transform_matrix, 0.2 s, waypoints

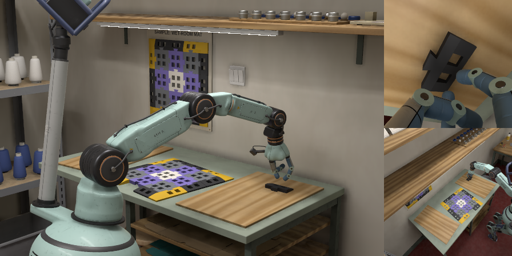R 685 -160 58, 21 -1 -98, 98 -1 21, 31, tips 0 29 103, 18 10 146, -18 11 146. Base. Camera -1079 -1336 749, 71 66 -23, 68 -73 0
matrix: 0.014 0.978 0.209 0.685 1.000 -0.013 -0.007 -0.160 -0.004 0.209 -0.978 0.058; gripper: 0.031; thumb: 0.000 0.029 0.103; index: 0.018 0.010 0.146; middle: -0.018 0.011 0.146
base: 0.000 0.000 0.000

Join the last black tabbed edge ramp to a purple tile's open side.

matrix: 0.018 0.978 0.210 0.683 1.000 -0.016 -0.008 -0.157 -0.005 0.210 -0.978 0.045; gripper: 0.030; thumb: 0.000 0.028 0.101
